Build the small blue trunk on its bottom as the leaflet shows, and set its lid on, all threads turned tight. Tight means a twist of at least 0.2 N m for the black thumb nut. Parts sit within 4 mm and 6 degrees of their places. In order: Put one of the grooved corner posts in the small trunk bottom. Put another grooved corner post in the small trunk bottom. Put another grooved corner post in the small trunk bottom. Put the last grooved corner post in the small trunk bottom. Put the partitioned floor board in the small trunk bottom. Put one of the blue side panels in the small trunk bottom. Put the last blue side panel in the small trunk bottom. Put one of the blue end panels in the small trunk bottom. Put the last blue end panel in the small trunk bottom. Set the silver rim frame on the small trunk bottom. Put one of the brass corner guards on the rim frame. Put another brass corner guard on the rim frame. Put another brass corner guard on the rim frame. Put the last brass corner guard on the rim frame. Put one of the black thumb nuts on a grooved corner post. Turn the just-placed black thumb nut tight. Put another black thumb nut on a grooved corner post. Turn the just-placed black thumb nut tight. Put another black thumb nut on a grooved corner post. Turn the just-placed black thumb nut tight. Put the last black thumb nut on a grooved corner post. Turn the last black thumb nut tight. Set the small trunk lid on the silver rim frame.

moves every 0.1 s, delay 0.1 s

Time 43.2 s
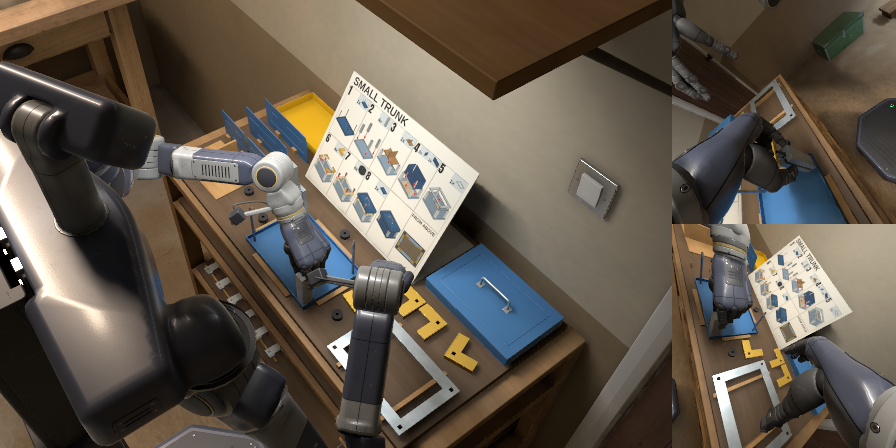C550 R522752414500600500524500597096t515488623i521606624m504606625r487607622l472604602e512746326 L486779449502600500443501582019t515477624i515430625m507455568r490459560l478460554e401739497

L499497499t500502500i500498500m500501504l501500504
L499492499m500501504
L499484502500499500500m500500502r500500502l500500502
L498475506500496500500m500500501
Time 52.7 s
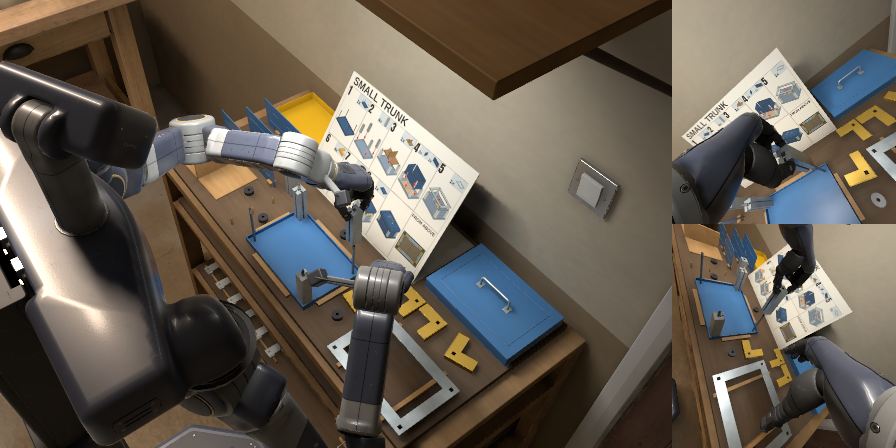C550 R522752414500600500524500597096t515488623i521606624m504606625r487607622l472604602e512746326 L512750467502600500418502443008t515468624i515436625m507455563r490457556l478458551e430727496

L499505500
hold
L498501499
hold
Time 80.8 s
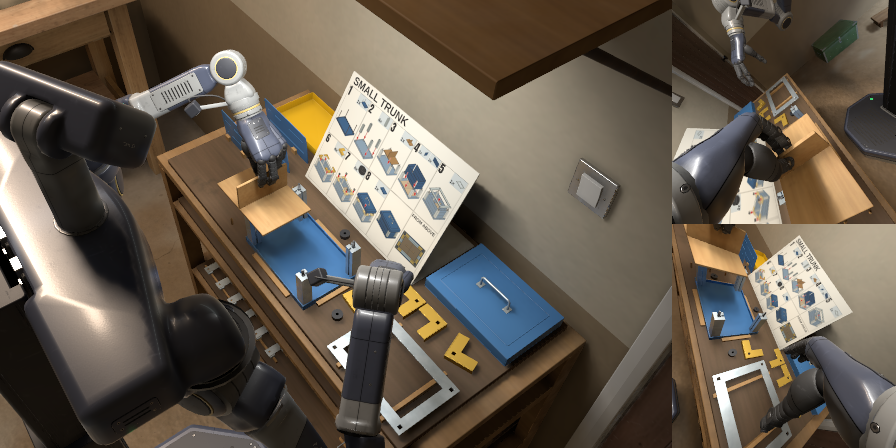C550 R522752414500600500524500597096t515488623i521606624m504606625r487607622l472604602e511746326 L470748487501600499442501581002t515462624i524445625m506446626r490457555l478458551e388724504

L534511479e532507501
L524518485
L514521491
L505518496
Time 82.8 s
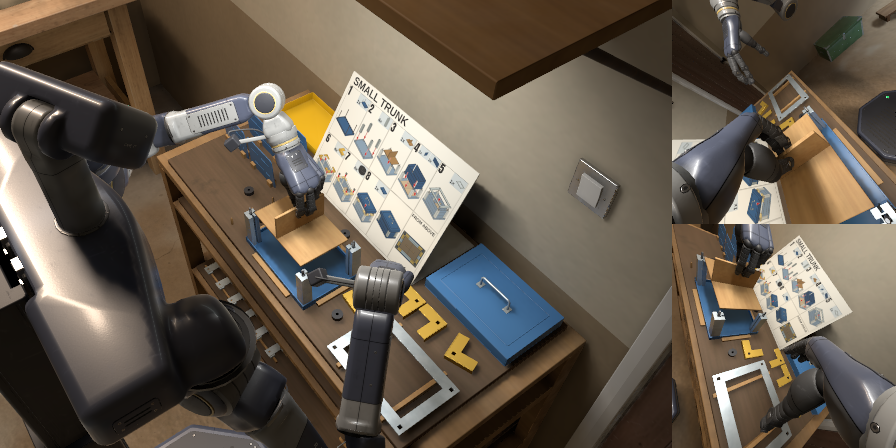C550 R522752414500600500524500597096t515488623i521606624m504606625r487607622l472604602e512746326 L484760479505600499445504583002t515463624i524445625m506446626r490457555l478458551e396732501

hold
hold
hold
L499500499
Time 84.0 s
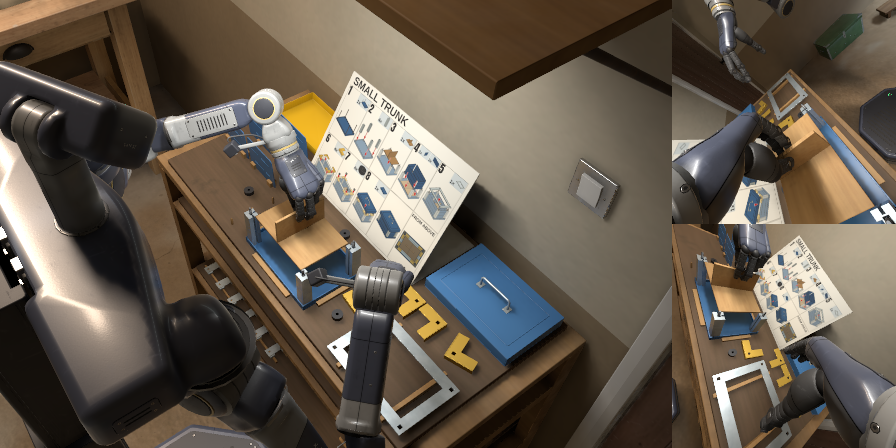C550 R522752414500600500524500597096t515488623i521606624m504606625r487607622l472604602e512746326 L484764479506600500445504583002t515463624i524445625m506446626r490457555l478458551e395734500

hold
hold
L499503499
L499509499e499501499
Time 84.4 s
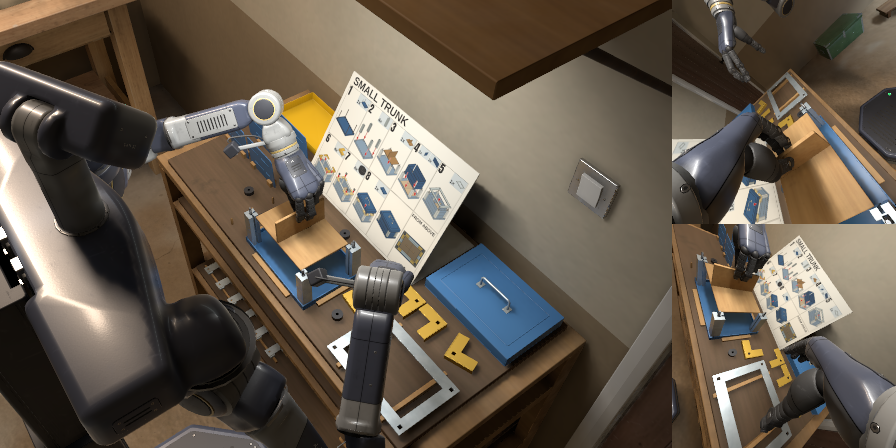C550 R522752414500600500524500597096t515488623i521606624m504606625r487607622l472604602e512746326 L484764479506600500445504583002t515463624i524445625m506446626r490457555l478458551e395734500

L499518499e498504497
L499525499
L500529499
L500528499
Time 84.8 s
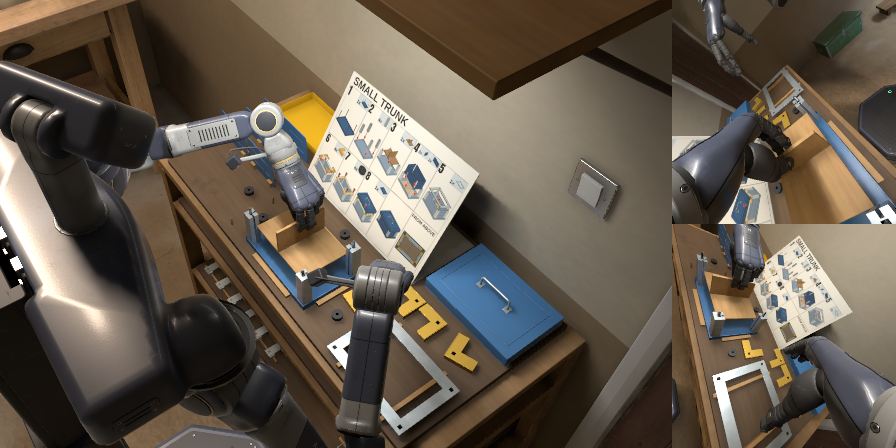C550 R522752414500600500524500597096t515488623i521606624m504606625r487607622l472604602e511746326 L484775479506600500445504583002t515463624i524445625m506446626r490457555l478458551e394738497

L499524499
L499519499
L499514499m500505497
L499509500
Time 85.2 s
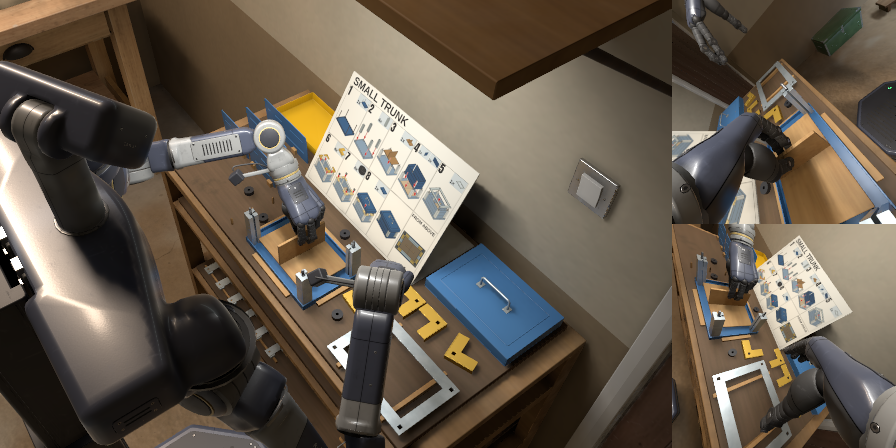C550 R522752414500600500524500597096t515488623i521606624m504606625r487607622l472604602e511746326 L484784479506600500445504583002t515463624i524445625m506446626r490457555l478458551e394742494

L499505500
L499503499
hold
hold
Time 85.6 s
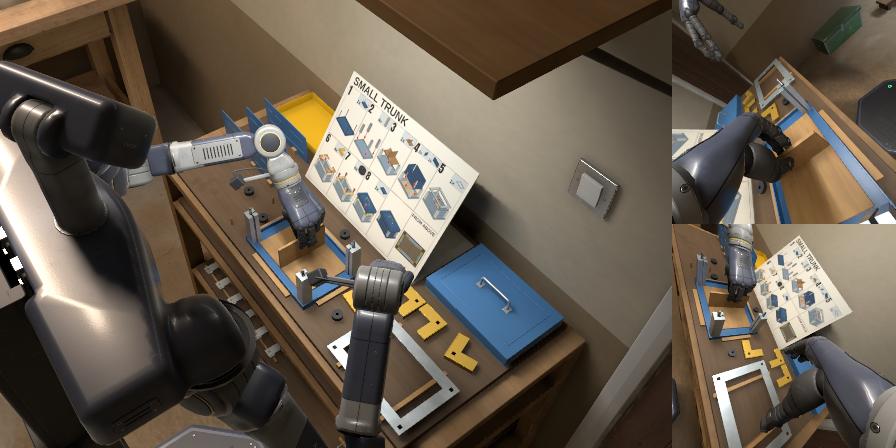C550 R522752414500600500524500597096t515488623i521606624m504606625r487607622l472604602e511746326 L484786479506600500445504583003t515464625i524445625m506446626r490457555l478458551e394743494

Lt500494498i499502499m500504498
Lt500498500i500501500m500501500
Lt500501500i500499500m500499500
Lt500502500i500498500m500498500
Lt500503500i500496500m500497500
Lt500503500m500496500
Lm500496500r500501501l500501501
Lt500501500i500498500m500496500r500502504l500502503
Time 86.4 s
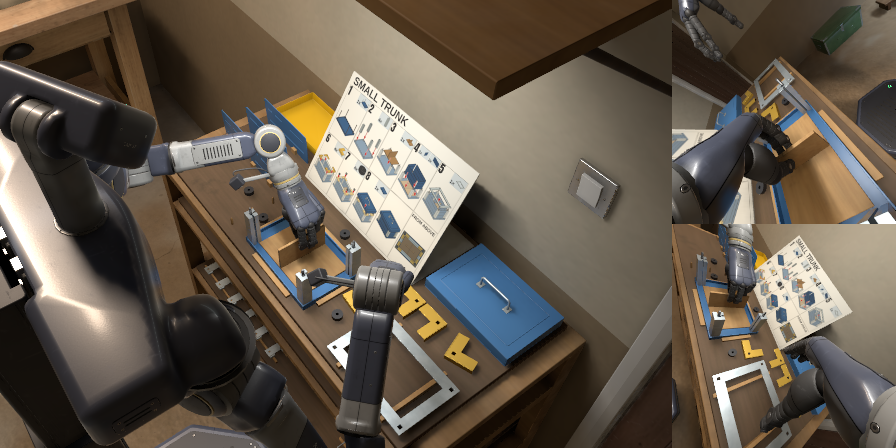C550 R522752414500600500524500597096t515488623i521606624m504606625r487607622l472604602e511746326 L484786479506600500445504583011t515467624i524441625m506441625r490457556l478458551e394743494

Lt500503500i500496500m500495500l501502505
L499495500t500504500i500495500m500495500r500502506l501501503
L499489501500499500500t500502500i500497500m500498500r500500504l501501505e500493506
L497481507500496500500r500500503
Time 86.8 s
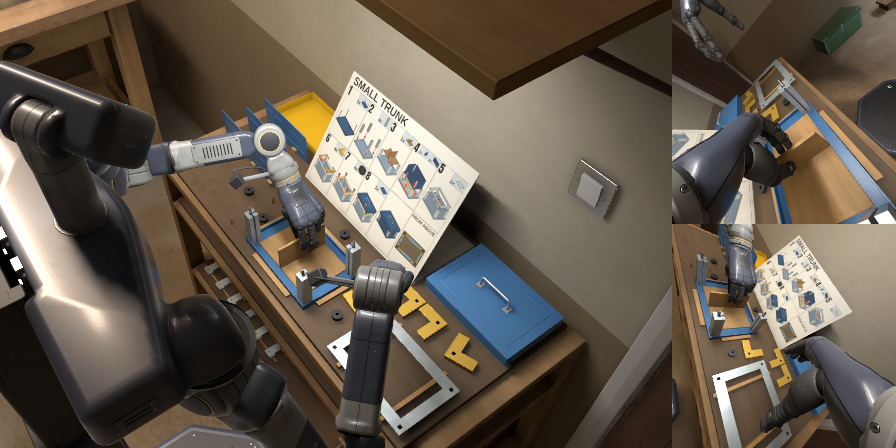C550 R522752414500600500524500597096t515488623i521606624m504606625r487607622l472604602e511746326 L484784480506600500444504583019t515470624i524437625m506436625r490459562l478460556e393741495

L495474514500492500500r500500502l501501504
L492471524499487500500r500500502l500500502
L489472533499482500500r500500502
L486474540499479500500r500500502e481489503
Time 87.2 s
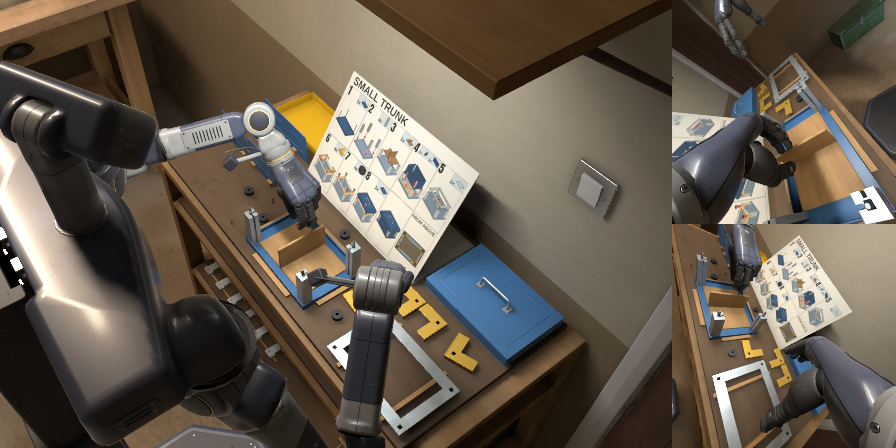C550 R522752414500600500524500597096t515488623i521606624m504606625r487607622l472604602e512746326 L481772490506600500429504570018t515470624i524437625m506437625r490459564l478461559e388738496

L485478543499477501500e481489503
L485484545499475501500r500501501l501500500e483493500
L485490547499475500500e485496498
L485497548500474500500e487497497
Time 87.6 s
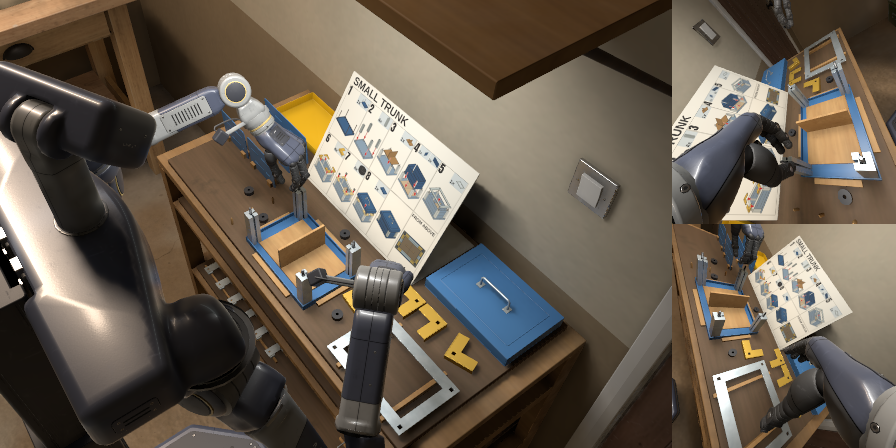C550 R522752414500600500524500597096t515488623i521606624m504606625r487607622l472604602e511746326 L474765511505600500408505539018t515470624i524437625m506437625r490460566l479461559e380734496

L485503548500474500500e489499497
L484505549499474500500e492500497
L484505549499473500500e494499498
L484505549500473500500e496498500
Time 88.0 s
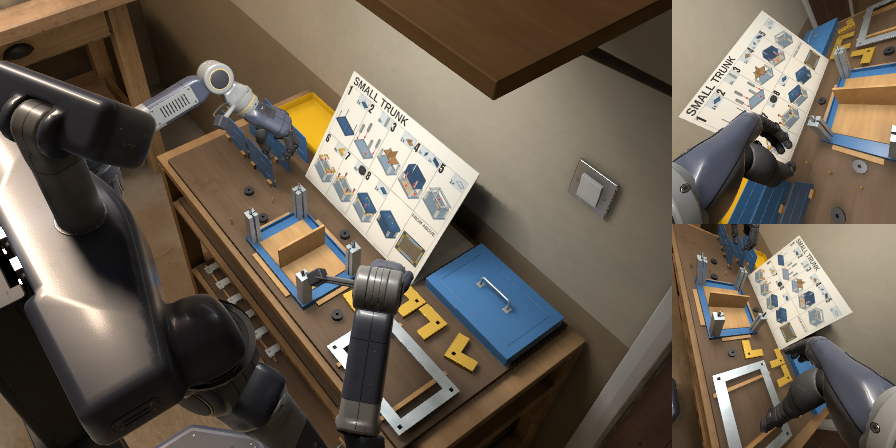C550 R522752414500600500524500597096t515488623i521606624m504606625r487607622l472604602e511746326 L468767533505600500400505499018t515470624i524437625m506437625r490460566l479461559e376734495

L484506549501474500500e499497502
L484506548500474500500
L485505547500474500500
L487504541501477500500
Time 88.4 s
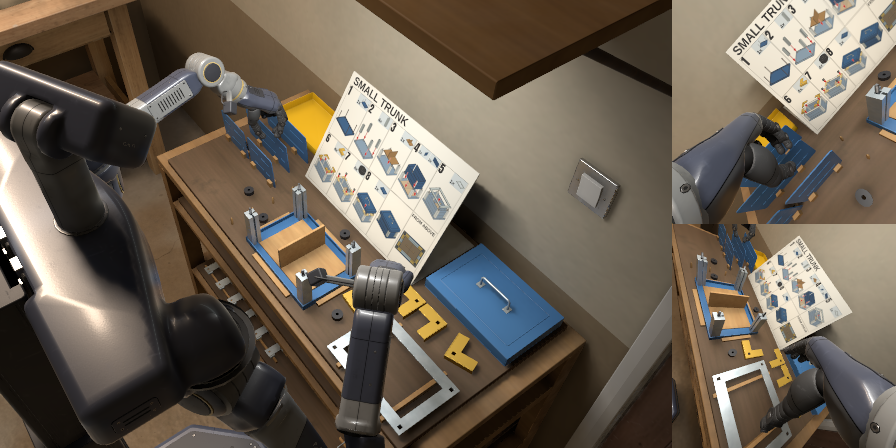C550 R522752414500600500524500597096t515488623i521606624m504606625r487607622l472604602e511746326 L461770555505600501409505460018t515470624i524437625m506437625r490460566l479461559e376733496

L490503533501482500500
L493502522500488500500
L496500512501493500500
L498499505501496501500
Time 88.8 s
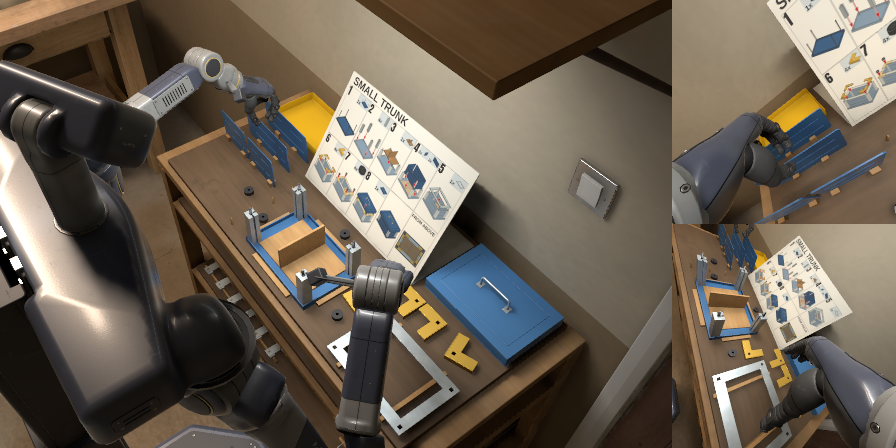C550 R522752414500600500524500597096t515488623i521606624m504606625r487607622l472604602e511746326 L457771566505600502419505442018t515470624i524437625m506437625r490460566l479461559e378732497

hold
hold
hold
hold
hold
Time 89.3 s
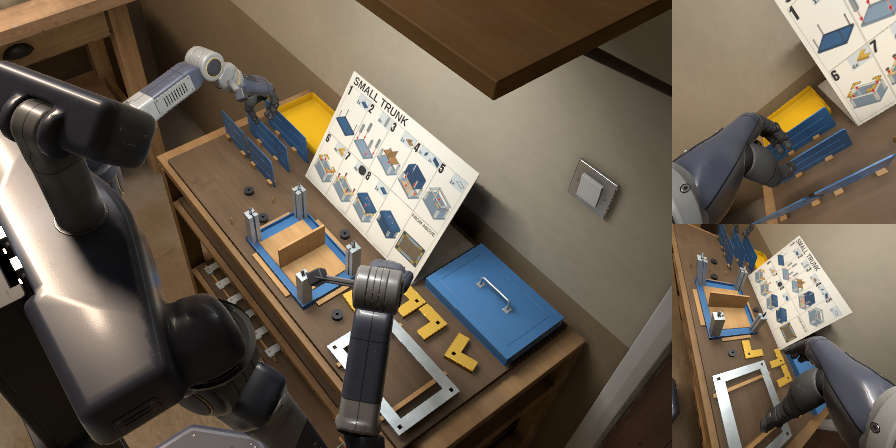C550 R522752414500600500524500597096t515488623i521606624m504606625r487607622l472604602e511746326 L457771567504600502419504441018t515470624i524437625m506437625r490460566l479461559e378732498

L501500498e499497501
hold
L500498498
hold
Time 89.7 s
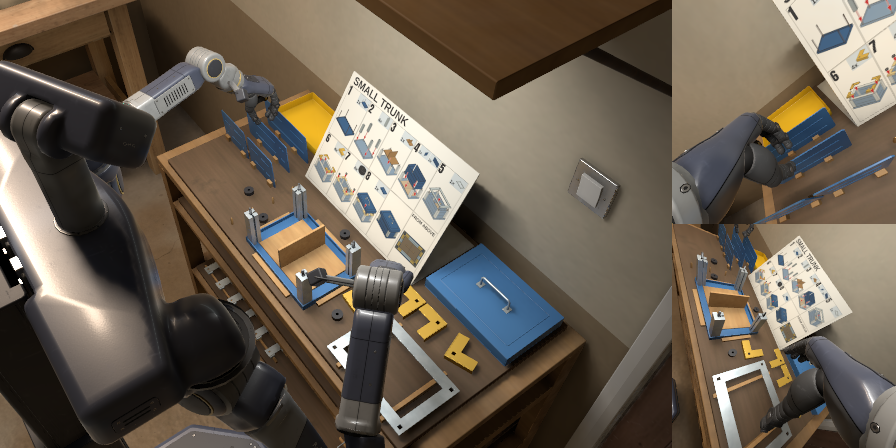C550 R522752414500600500524500597096t515488623i521606624m504606625r487607622l472604602e511746326 L458771567504600503419504441018t515470624i524437625m506437625r490460566l479461559e378731498

hold
L499503499
L499507500
L500511500500501499500
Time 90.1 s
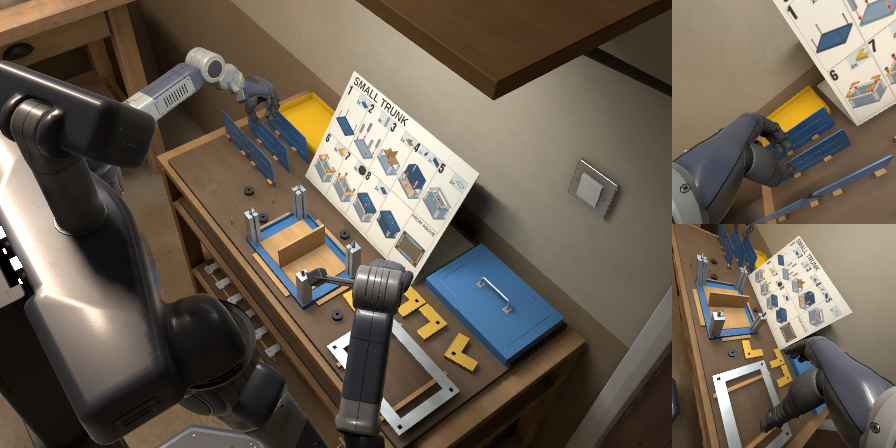C550 R522752414500600500524500597096t515488623i521606624m504606625r487607622l472604602e511746326 L457772567504600502419504441018t515470624i524437625m506437625r490460566l479461559e378731498

L501513499
L501514499501500500500
L500513499
L500509499
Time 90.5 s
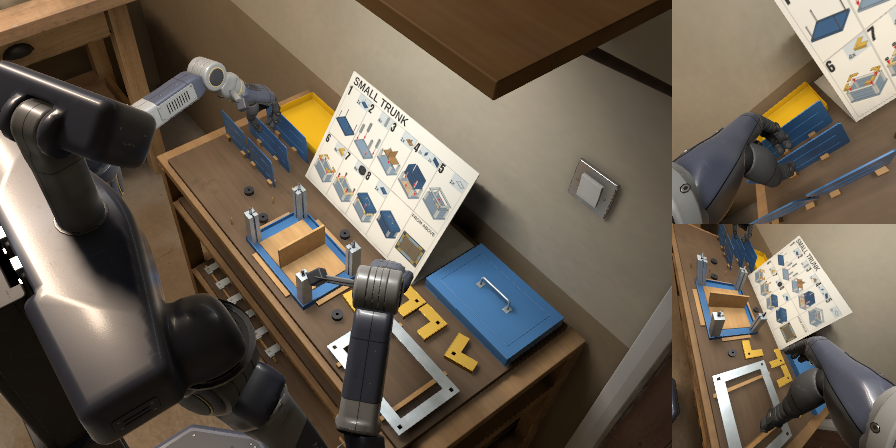C550 R522752414500600500524500597096t515488623i521606624m504606625r487607622l472604602e511746326 L458779567504600503419505442018t515470624i524437625m506437625r490460566l479461559e379734496

L500505499
hold
hold
Lt500496500i500503500m500505500
Lt500495500i500504500
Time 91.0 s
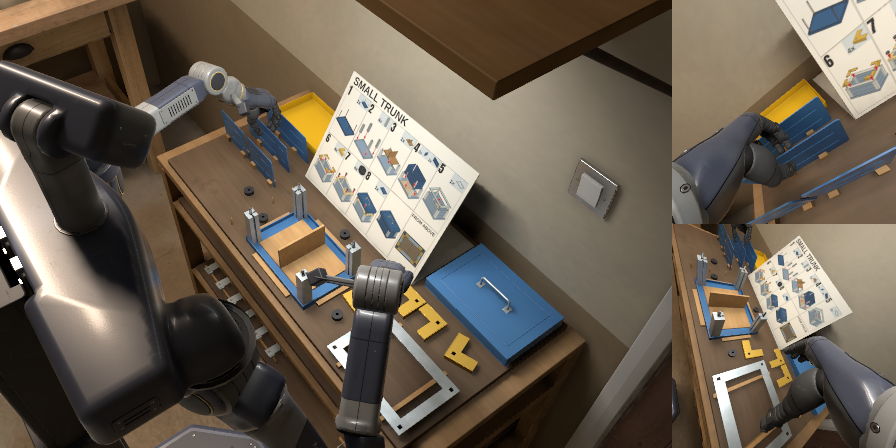C550 R522752414500600500524500597096t515488623i521606624m504606625r487607622l472604602e511746326 L458781567504600503419505442018t515470624i524437625m506437625r490460566l479461559e380735496

Lt500495500m500505500
Lt500495500i500504500m500506500
Lt500495500i500504500m500505500
Lt500495500i500504500m500506500
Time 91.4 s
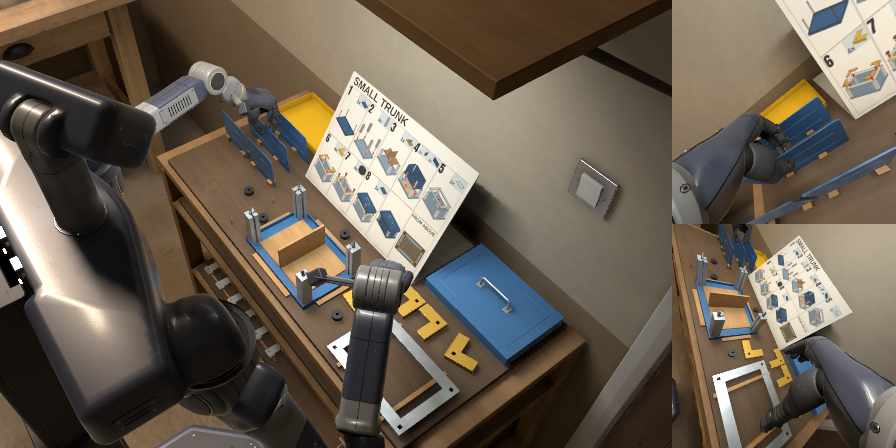C550 R522752414500600500524500597096t515488623i521606624m504606625r487607622l472604602e511746326 L458781567504600503419505442006t515463624i524441625m506444626r490460566l479461559e379735496

Lt500495500i500504500m500505500
Lt500500499i500504500m500501499
Lt500500499i500505500
Lt500496499i499500500m500504499
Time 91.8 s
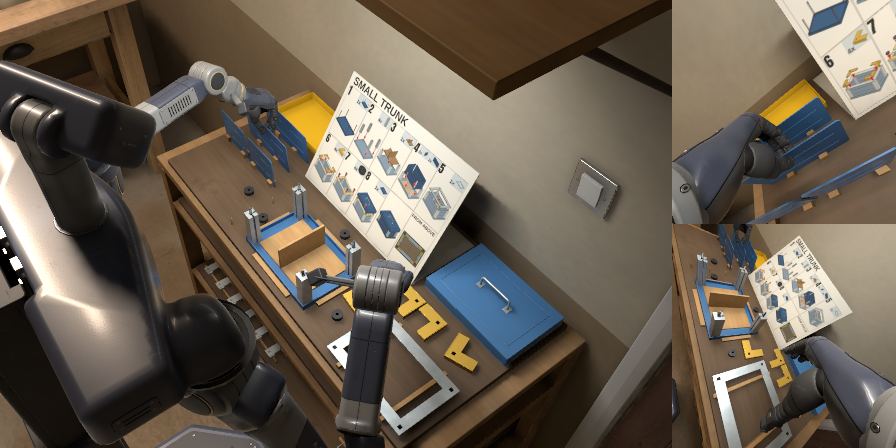C550 R522752414500600500524500597096t515488623i521606624m504606625r487607622l472604602e511746326 L458781567504600503419505442000t515462625i524446625m507447626r490460566l479461559e379735496

Lt501490498i499501499m500505499r500500499l500500499
Lt501486496i499502498m499507498r500500497l500500497
Lt501486495i499504498m499507496
Lm499508496r500500497
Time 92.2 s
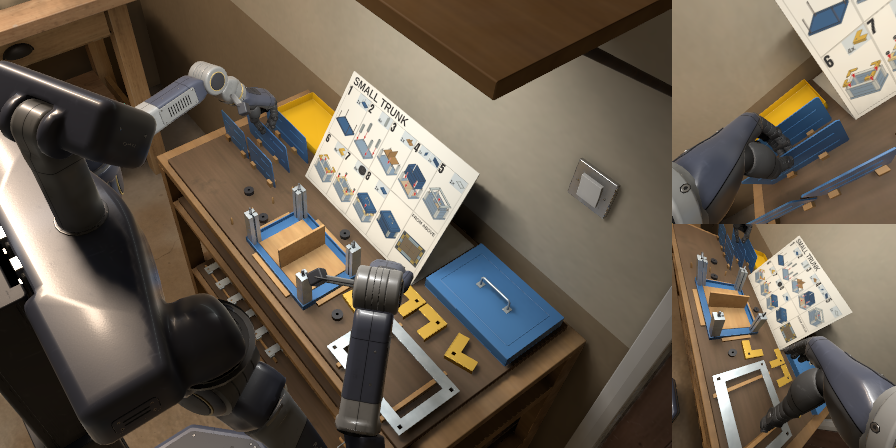C550 R522752414500600500524500597096t515488623i521606624m504606625r487607622l472604602e511746326 L458781567504600503419505442000t515460625i523446625m507447626r490460565l479461558e379735496

Lt501488496r500500497l501499498
L499495499l501499498
L499490499r500500497l501499498
L500485499r500499497l500500498
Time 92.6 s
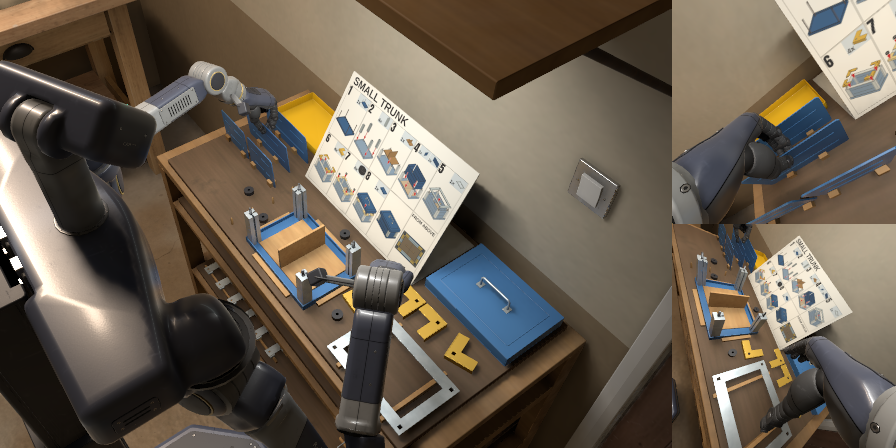C550 R522752414500600500524500597096t515488623i521606624m504606625r487607622l472604602e511746326 L458780567504600503419505442000t515460625i523447625m507447626r490460561l479460555e379734496

L500482499
L500482499r500499497l500500498
L499486498
L499492498e499494503
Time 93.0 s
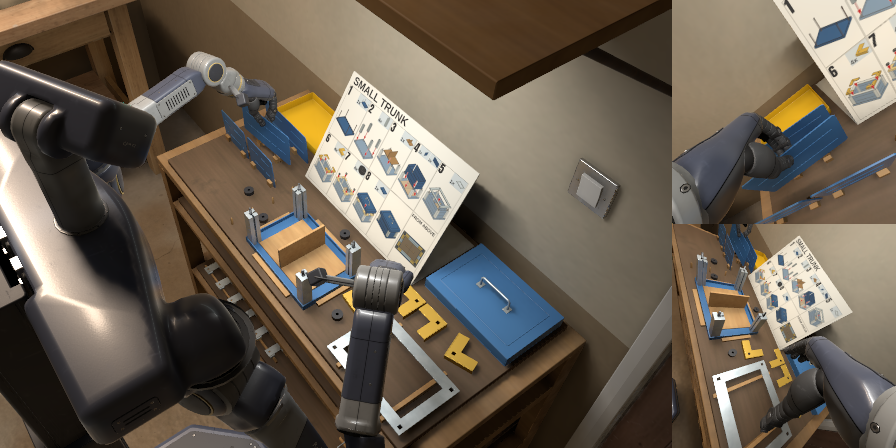C550 R522752414500600500524500597096t515488623i521606624m504606625r487607622l472604602e511746326 L458773567504600503419505442000t515460625i523446625m507448626r490459558l478460553e379732497

L500497499r500499499l500499499
hold
hold
L501496494m499507497r500499499l500499499
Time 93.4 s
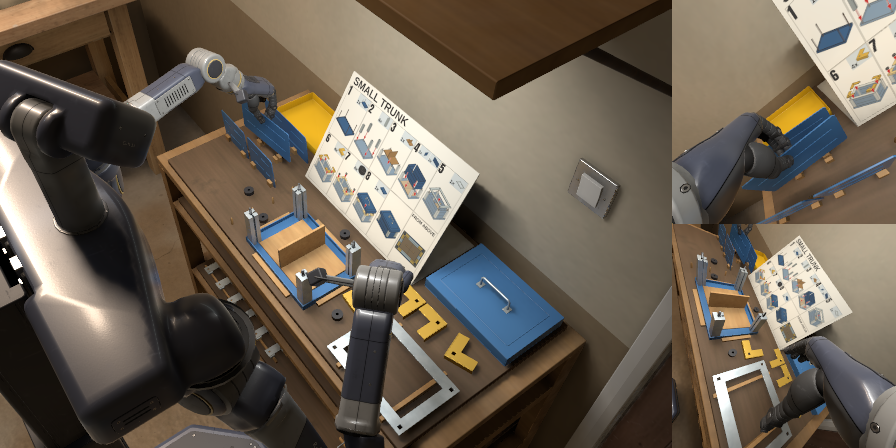C550 R522752414500600500524500597096t515488623i521606624m504606625r487607622l472604602e511746326 L458772567504600503419505442000t515460625i523446625m507448626r490458557l478459552e378731498

L503493488t500490497i500504499m499506497
L507488480500501500500i500503499r499499499
L511482471t500491497
L514478462500501500500m500505497r500499500e494498499
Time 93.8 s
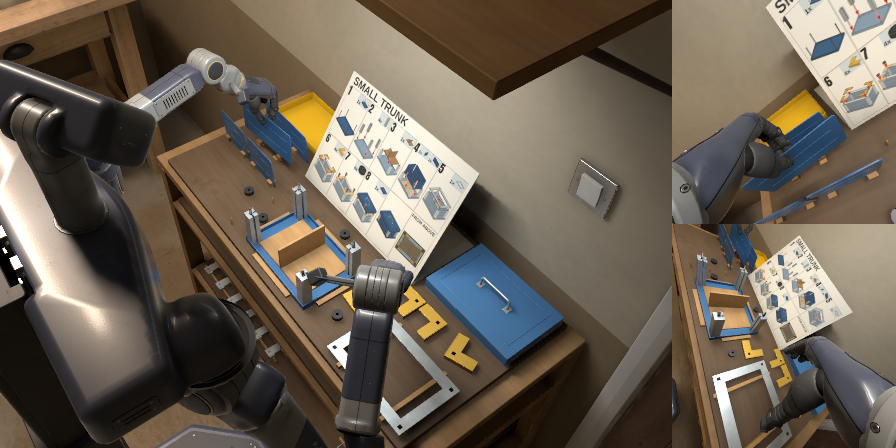C550 R522752414500600500524500597096t515488623i521606624m504606625r487607622l472604602e511746326 L460768561504600503419505442000t515460625i524446625m506448626r490458556l478458551e376732497

L517476457500501500500t500492497r500500501l501501501e495496501
L517474456500501500500i499503499
L517474456500502500500
L518474456m499505498r500500501
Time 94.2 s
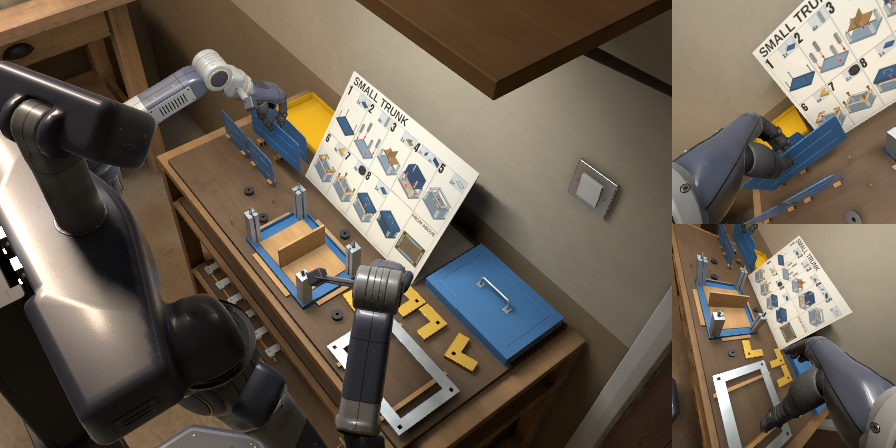C550 R522752414500600500524500597096t515488623i521606624m504606625r487607622l472604602e511746326 L467759545504600503418506443000t515460625i524446625m507448626r490457556l478458551e375731497

L518475455499501500500e509491508
L517475455499501500500l500500501e511488510
L516476455500502500500t499493498e515488511
L512480455500502500500
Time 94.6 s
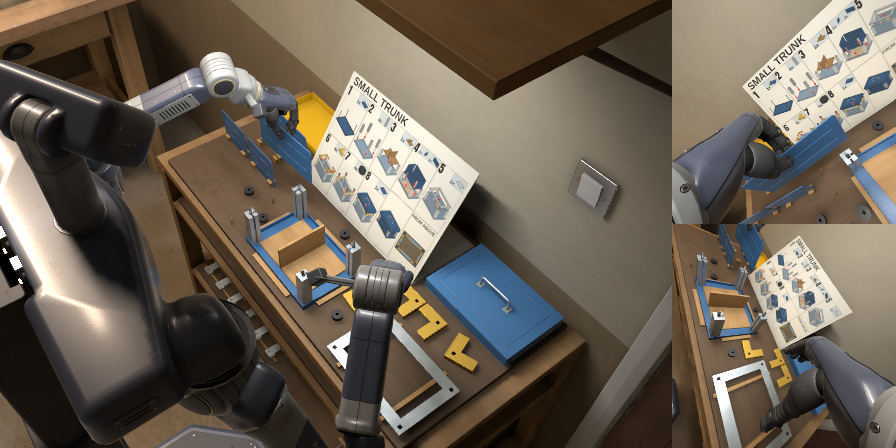C550 R522752414500600500524500597096t515488623i521606624m504606625r487607622l472604602e511746326 L476747523505600503417506445000t515460625i523446625m507448626r490458557l478459552e379727501

L508485454
L501492452499501500500
L495499450500502501500
L491505449500502501500e504504500
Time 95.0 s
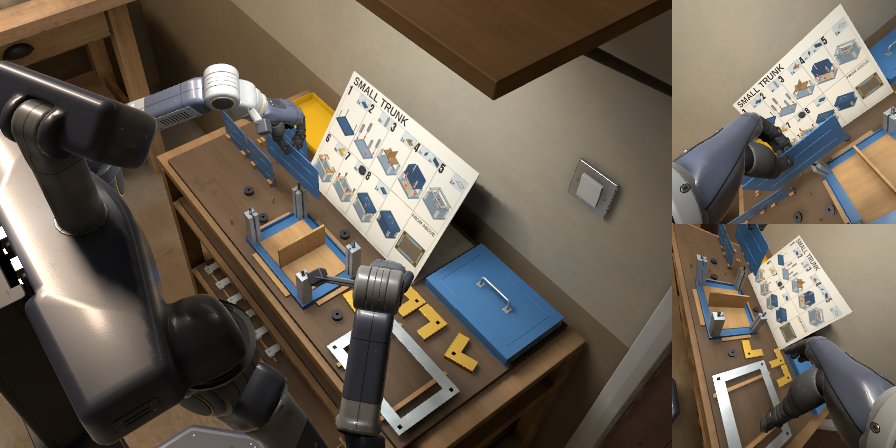C550 R522752414500600500524500597096t515488623i521606624m504606625r487607622l472604602e512746326 L478742502505600503416506447000t515460625i523446625m507448626r490458558l478459553e384727502

L489508449500502500500e504506498
L488510451e507509497
L489512454499501500500e511510497
L491513462e510509497
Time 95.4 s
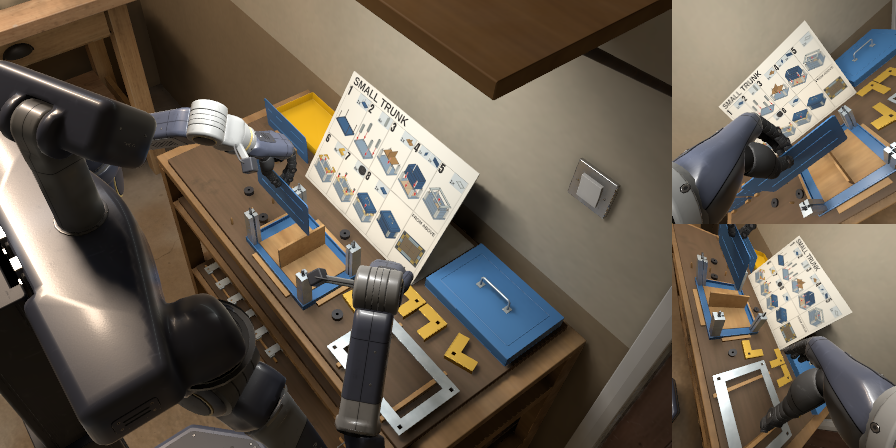C550 R522752414500600500524500597096t515488623i521606624m504606625r487607622l472604602e511746326 L473746480505600504414506449000t515460625i523446625m507448626r490458558l478459553e387730501

L493514472500501501500e507509498
L496512484
L498508493
L499504498
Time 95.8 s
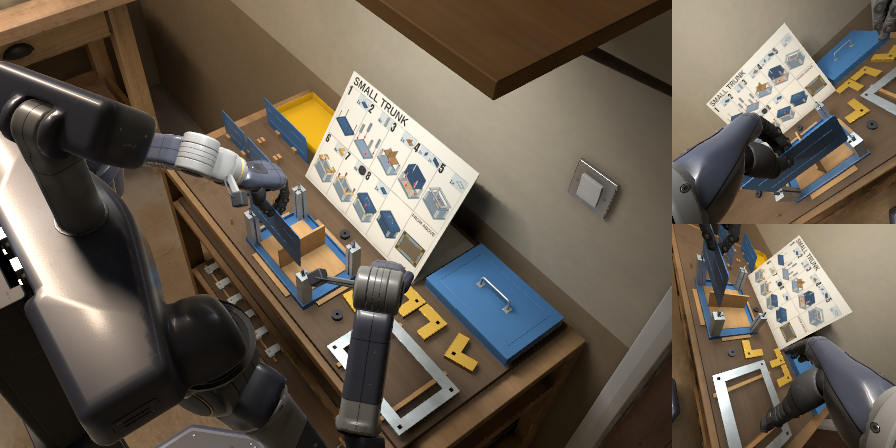C550 R522752414500600500524500597096t515488623i521606624m504606625r487607622l472604602e511746326 L471752470504600503414506449000t515460625i523446625m507448626r490458558l478459553e389733499

hold
hold
hold
hold
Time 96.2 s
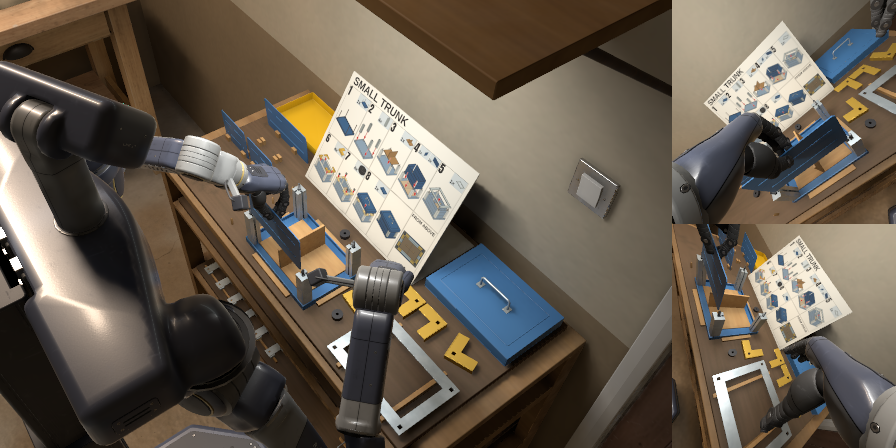C550 R522752414500600500524500597096t515488623i521606624m504606625r487607622l472604602e511746326 L471753470504600503414505449000t515460625i523446625m507448626r490458558l478459553e389734499

hold
L498499500
hold
hold
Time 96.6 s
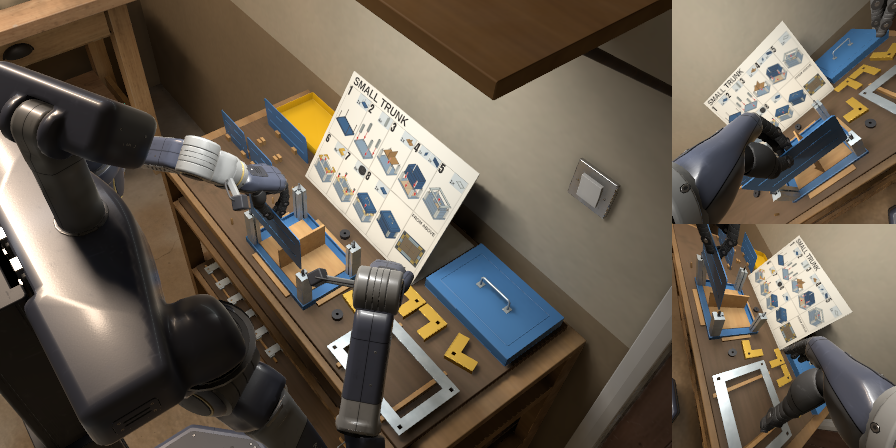C550 R522752414500600500524500597096t515488623i521606624m504606625r487607622l472604602e511746326 L471752470504600503414505449000t515460625i523446625m507448626r490458558l478459553e388734499

hold
L499500500500500499500
L499501500
L499503499500501499500
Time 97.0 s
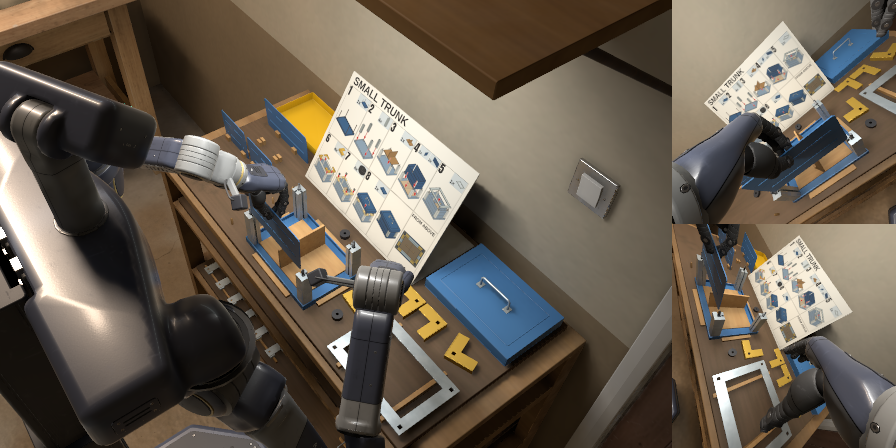C550 R522752414500600500524500597096t515488623i521606624m504606625r487607622l472604602e511746326 L471753470505600503414506449000t515460625i523446625m507448626r490458558l478459553e387734499

L499505499500501498500
L499506499
L499506499
L499505500
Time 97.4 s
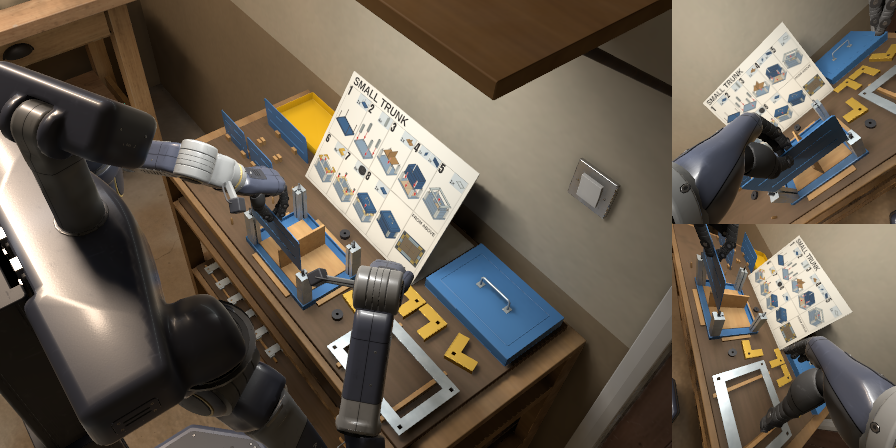C550 R522752414500600500524500597096t515488623i521606624m504606625r487607622l472604602e511746326 L471755470507600503414507450000t515460625i523446625m507448626r490458558l478459553e384735497

L499503500
L499501499
L499500499
hold
